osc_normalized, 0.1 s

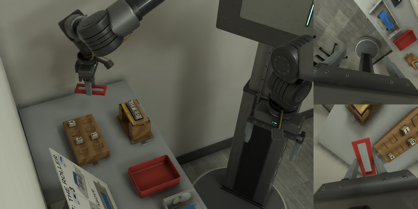R 269 -585 919, 1 -1 -100, 90 44 0, 43. L 371 112 1120, 0 0 -100, 0 -100 0, 110. Base. Camera 1111 214 1905, -62 -38 -68, -53 85 2

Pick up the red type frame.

[-0.023, 0.137, 0.003, 0.000, 0.001, -0.205, 0.40, 0.000, 0.000, 0.000, 0.000, 0.000, 0.000, -1.00, 0.000, 0.000, 0.000]
